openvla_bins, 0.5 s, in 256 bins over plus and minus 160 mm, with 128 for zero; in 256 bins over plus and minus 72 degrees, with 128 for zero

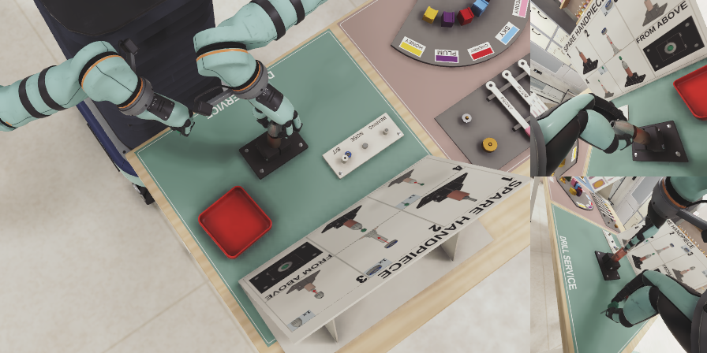R -150 -85 1237, 4 31 95, 93 33 -15, 2, tips 12 29 104, 13 48 106, 6 38 53. L 17 -84 1202, -1 30 95, -91 -39 11, 18, tips 13 -23 104, 20 -54 105, 5 -54 105. Base. Camera 1234, 1 -30 -95

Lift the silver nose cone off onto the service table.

128 128 128 128 128 128 0 128 128 128 128 128 128 128 128 128 128 125 118 128 128 128 8 128 128 128 128 128 128 128 128 128 128 128 128
